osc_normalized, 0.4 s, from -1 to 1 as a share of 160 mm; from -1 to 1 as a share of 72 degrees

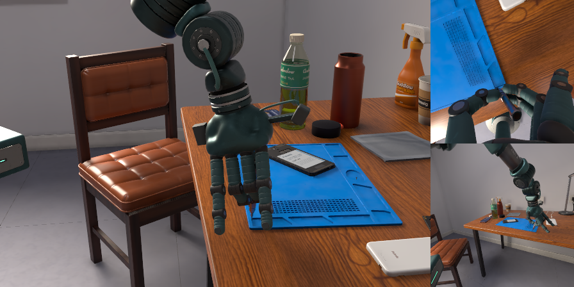R 697 259 55, 25 10 -96, 36 -93 0, 5, tips 0 -13 128, 35 95 136, 12 9 130, -12 11 132, -35 95 136. Camera 1051 -299 404, -57 73 -37, 79 61 -1

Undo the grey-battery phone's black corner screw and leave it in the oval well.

[-0.038, 0.000, -0.006, -0.063, 0.162, 0.002, 1.00, 0.000, 0.007, -0.002, 0.000, -0.035, 0.025, 0.000, 0.000, 0.000, 0.000, -0.007, -0.006, 0.000, -0.030, 0.021]
